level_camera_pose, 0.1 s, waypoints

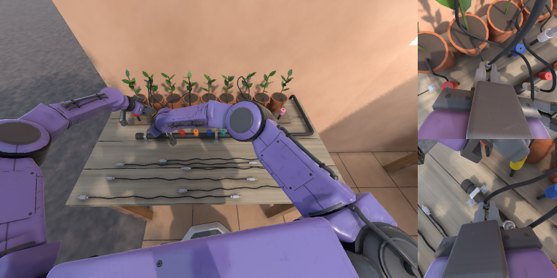R -269 585 466, -52 77 37, 58 0 81, 12. L -306 552 578, 38 76 52, 80 1 -60, 12. Base. Camera 658, 0 82 58, 100 0 0
R433646366448577537558500581012 L423638394538576552580501440012 B500500500

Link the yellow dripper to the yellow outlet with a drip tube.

R433646366448577537558500582000 L423638394539577551580500440000
